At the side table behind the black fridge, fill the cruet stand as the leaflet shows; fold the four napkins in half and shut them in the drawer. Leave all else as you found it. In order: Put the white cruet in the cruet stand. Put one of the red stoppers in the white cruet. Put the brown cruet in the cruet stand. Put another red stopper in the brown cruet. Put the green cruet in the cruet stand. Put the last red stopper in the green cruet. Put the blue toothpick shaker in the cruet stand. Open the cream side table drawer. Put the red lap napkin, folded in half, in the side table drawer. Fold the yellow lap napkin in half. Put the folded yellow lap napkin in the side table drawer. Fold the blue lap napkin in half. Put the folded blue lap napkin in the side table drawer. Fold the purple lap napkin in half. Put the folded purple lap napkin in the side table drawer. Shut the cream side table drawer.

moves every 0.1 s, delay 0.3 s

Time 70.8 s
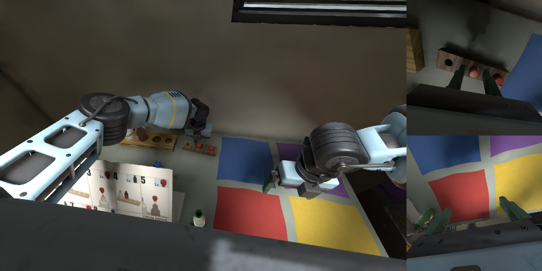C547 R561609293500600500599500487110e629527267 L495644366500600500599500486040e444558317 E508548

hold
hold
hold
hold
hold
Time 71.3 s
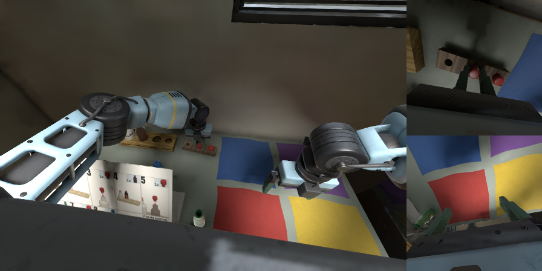C547 R561609293500600500599500487110e629527267 L495644366500600500599500486023e444558317 E508548

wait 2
L500495500
L500488500e497489502
L500479500e495483502
L499472500e492480502
L495464501e488476502
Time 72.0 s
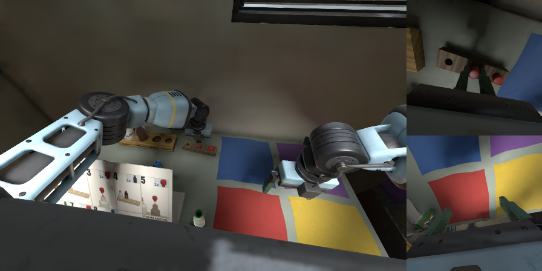C547 R561609293500600500599500487110e629527267 L495642366500600500599500486023e444556317 E508548

L489461501
L480464504
L470471506
L464475507
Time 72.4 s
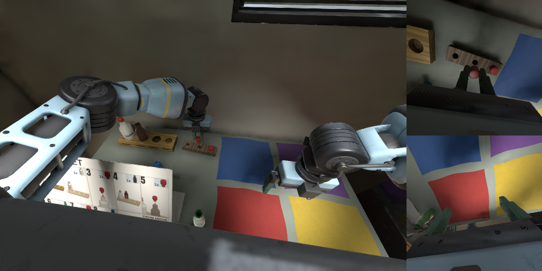C547 R561609293500600500599500487110e629527267 L493627367500600500599500486023e438546318 E508548

L462476507e470483495
L462477507
L463477507
L463479507
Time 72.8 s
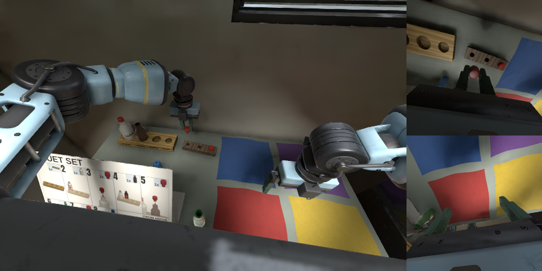C547 R561609293500600500599500487110e629527267 L478615369500600500599500486023e426539317 E508548

L462478508
L461480507e477489491
L460483507e478490491
L459490508e479496491
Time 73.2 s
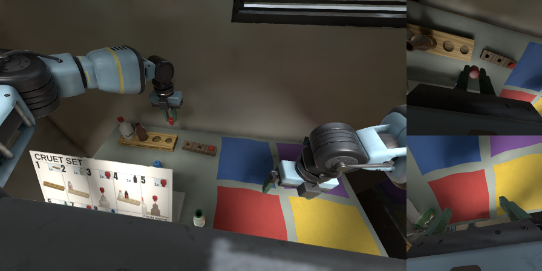C547 R561610294500600500599500487110e629527267 L462606372500600500599500486023e414535314 E508548

L457497509e481502492
L456499509e483501492
L457500508501500500500
L462501507
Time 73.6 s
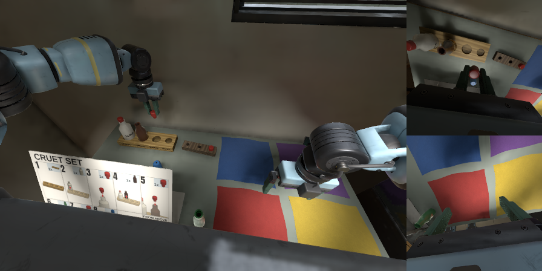C547 R561609293500600500599500487110e629527267 L443601375500600500599499486023e405532310 E508548

L469500506
L478500505
L486500504
L494500502
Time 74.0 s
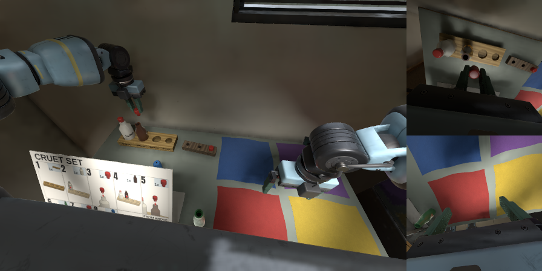C547 R561609294500600500599500487110e629527267 L427601378501600500599499486023e399534307 E508548

hold
hold
hold
L500500500
